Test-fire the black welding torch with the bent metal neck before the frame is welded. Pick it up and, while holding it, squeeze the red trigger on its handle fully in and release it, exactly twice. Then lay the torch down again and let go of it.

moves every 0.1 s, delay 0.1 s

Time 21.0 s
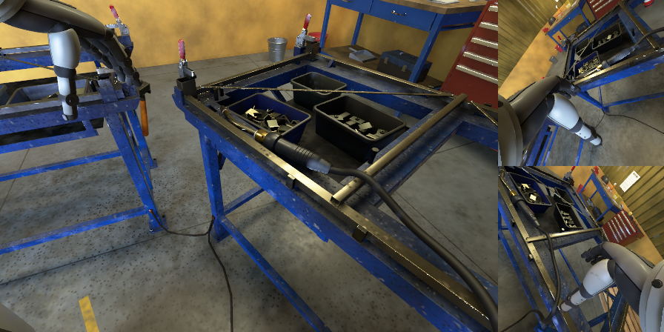C543 R567541281500600500541500591081t513490603i518589604m503590605r489590602l476588586e620532225 L455536320500600500459500409081t513510603i518411604m503410605r489410602l476412586e385543288

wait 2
R498501501500500502500
R495503501500501504500
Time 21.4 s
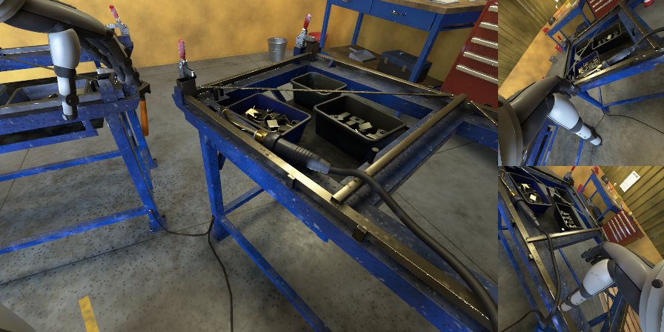C543 R567541281499600500541501591081t513490603i518589604m503590605r489590602l476588586e620532225 L455536320500600500459500409081t513510603i518411604m503410605r489410602l476412586e385543288

R491505502500502507500e500501500
R488507503499502509500
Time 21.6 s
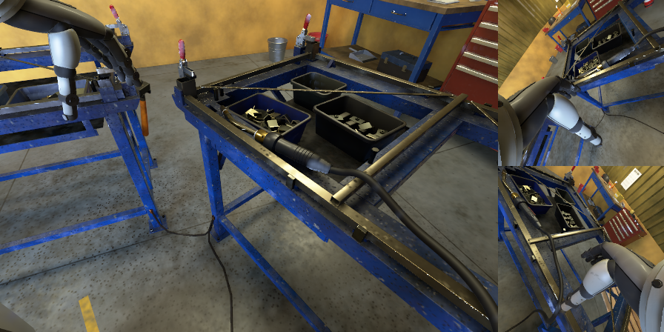C543 R566541281496600500542502591081t513490603i518589604m503590605r489590602l476588586e620533226 L455536320500600500459500409081t513510603i518411604m503410605r489410602l476412586e385543288

R485508503499503512500e500501500
R481510503498504515500e501501499
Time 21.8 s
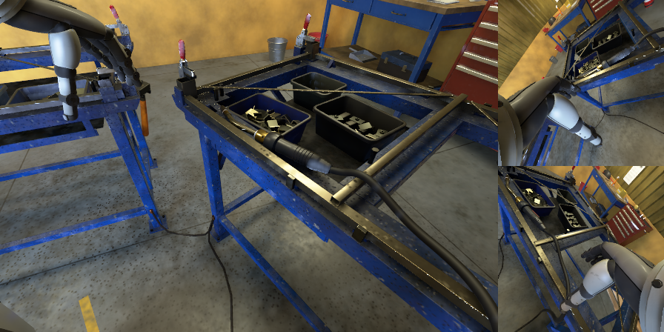C543 R562544282486599499544507590081t513490603i518589604m503590605r489590602l476588586e620533226 L455536320500600500459500409081t513510603i518411604m503410605r489410602l476412586e385543288

R478511502497505518500e500502499
R475511502496507521500e500504500
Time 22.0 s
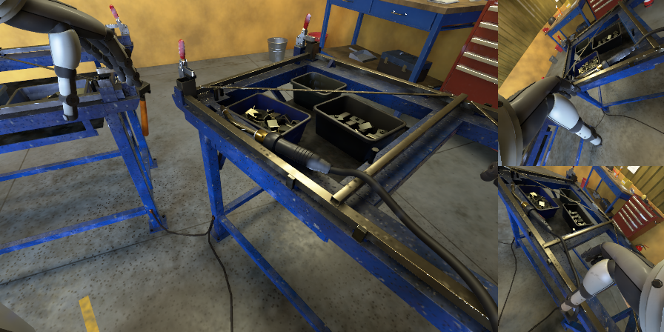C543 R558545283477597498545512588081t513490603i518589604m503590605r489590602l476588586e620533226 L455536320500600500459500409081t513510603i518411604m503410605r489410602l476412586e385543288

R472511501494509524500e500504500
R470511501492510526500e500504500
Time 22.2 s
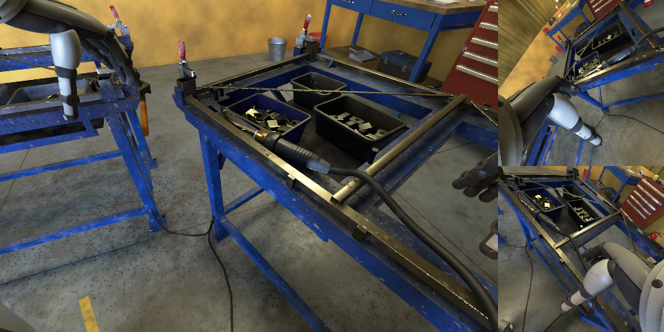C543 R550548283457590496548527584081t513490603i518589604m503590605r489590602l476588586e620535226 L455536320500600500459500409081t513510603i518411604m503410605r489410602l476412586e385543288

R468510500490512528500e500504500
R466508499487515530500e500505500
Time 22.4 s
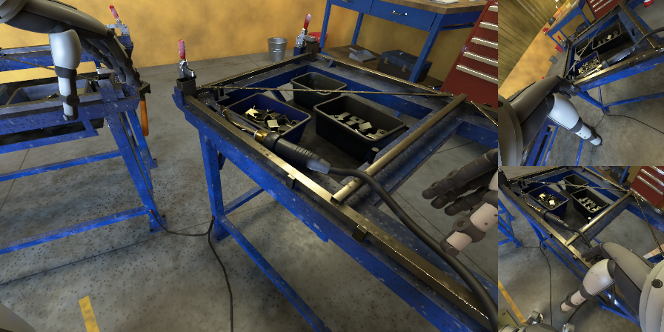C543 R542550283439579495548542577081t513490603i518589604m503590605r489590602l476588586e620535226 L455536320500600500459500409081t513510603i518411604m503410605r489410602l476412586e385543288

R466506498484517532500e500506500
R467503498480519533500e500506500
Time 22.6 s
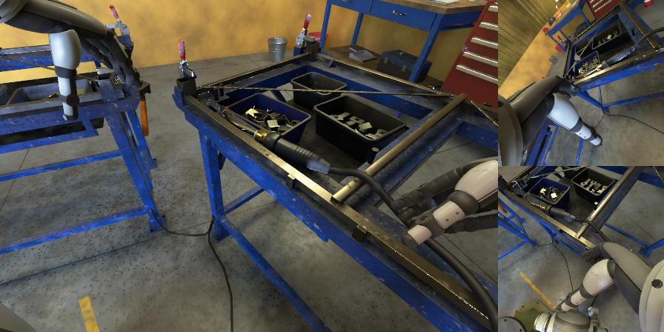C543 R534551283421562495544562565081t513490603i518589604m503590605r489590602l476588586e620537226 L455536320500600500459500409081t513510603i518411604m503410605r489410602l476412586e385543288

R468501499476521534500e500506501
R469498501473523535500e499506501
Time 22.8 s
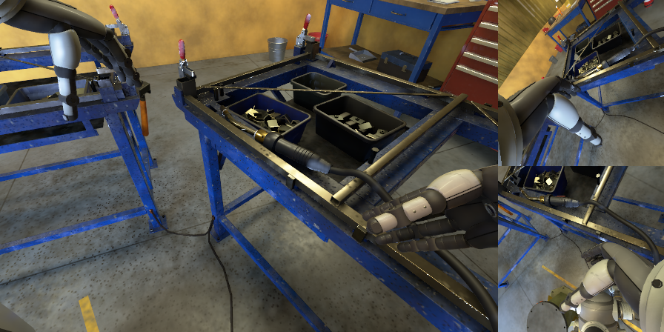C543 R527550282408539499535582546081t513490603i518589604m503590605r489590602l476588586e620538227 L455536320500600500459500409081t513510603i518411604m503410605r489410602l476412586e385543288

R472496503469524535500e499507501
R475494506465525535500e499507501
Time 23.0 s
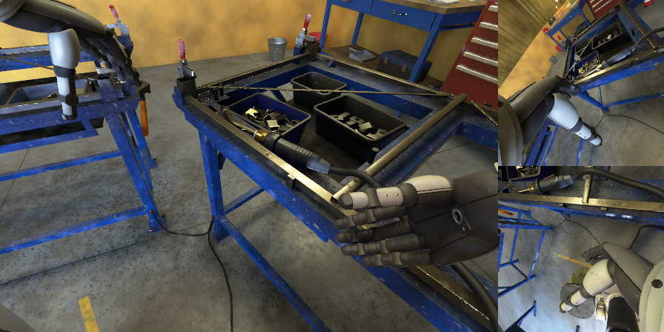C543 R522549283403521507522593528081t513490603i518589604m503590605r489590602l476588586e620538227 L455536320500600500459500409081t513510603i518411604m503410605r489410602l476412586e385543288

R478492509462525536500e498507502
R482490513459525536500e498506503
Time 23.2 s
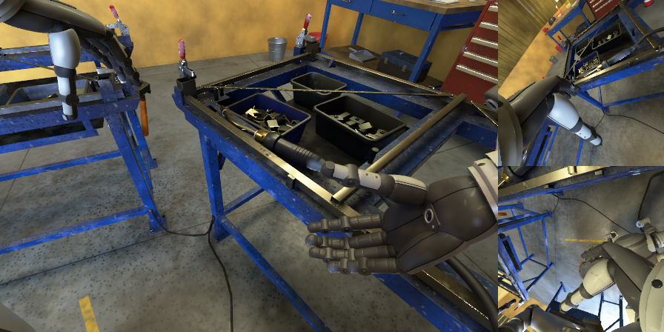C543 R515546286404494527492599492081t513490603i518589604m503590605r489590602l476588586e619540228 L455536320500600500459500409081t513510603i518411604m503410605r489410602l476412586e385543288

R486489518456525536500e498506505
R490489523454525537500e497506506
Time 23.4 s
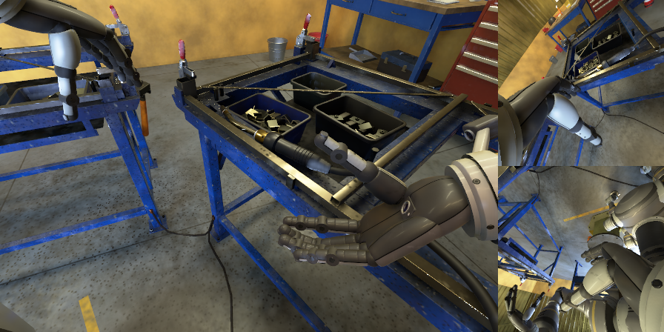C543 R513544289411484543470591472081t513490603i518589604m503590605r489590602l476588586e619541228 L455536320500600500459500409081t513510603i518411604m503410605r489410602l476412586e385543288

R494490528453524538500e496506508
R498490532452523539500e495506509
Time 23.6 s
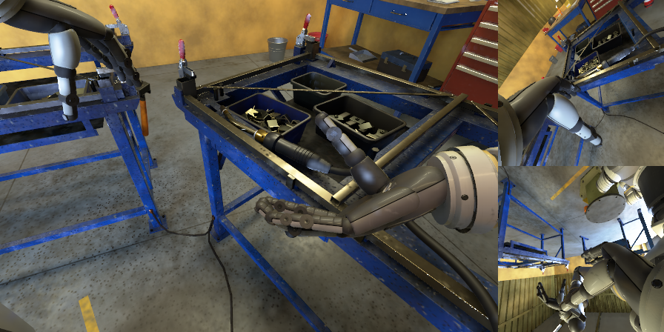C543 R512542295426481565441565452081t513490603i518589604m503590605r489590602l476588586e618542229 L455536320500600500459500409081t513510603i518411604m503410605r489410602l476412586e385543288

R501492535452523540500e494506511
R505495537453522540500
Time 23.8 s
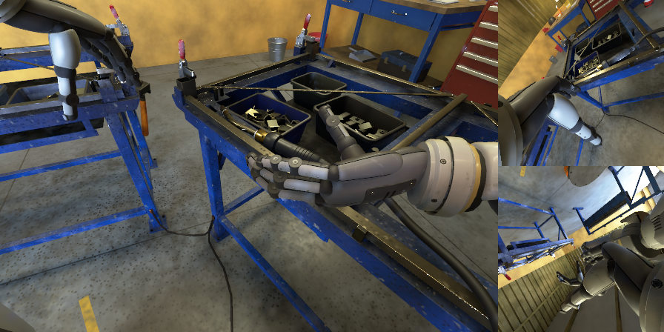C543 R512540303444488582419526448081t513490603i518589604m503590605r489590602l476588586e617543232 L455536320500600500459500409081t513510603i518411604m503410605r489410602l476412586e385543288

R508500539454521541500
R512504540456521541500e493504514
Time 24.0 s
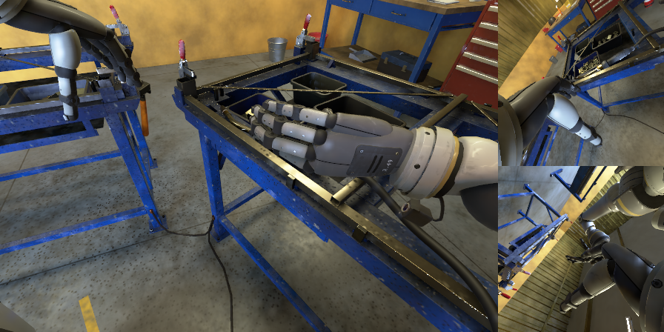C543 R514540314462509592410473466081t513490603i518589604m503590605r489590602l476588586e615545236 L455536320500600500459500409081t513510603i518411604m503410605r489410602l476412586e385543288

R514508538459521540500e493503514
R516512535462521540500e492502514
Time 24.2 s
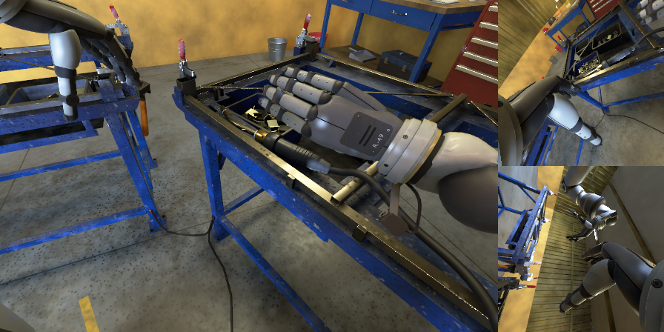C543 R517541320469524592416447486081t513490603i518589604m503590605r489590602l476588586e614545237 L455536320500600500459500409081t513510603i518411604m503410605r489410602l476412586e385543288

R517516532465521539500e492502513
R518520528468521537500e492502512
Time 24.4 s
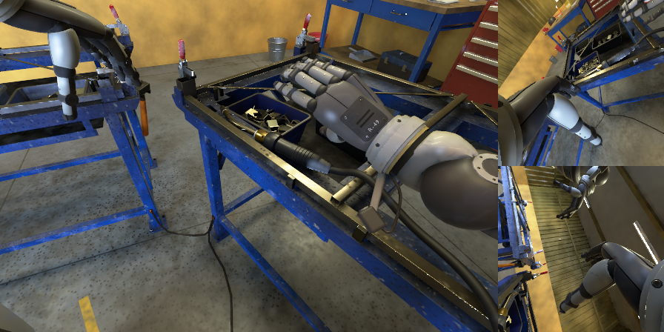C543 R521546329474545586442422523081t513490603i518589604m503590605r489590602l476588586e612546242 L455536320500600500459500409081t513510603i518411604m503410605r489410602l476412586e385543288

R518522524471522534500e492502512
R518524520475522531500e492502511
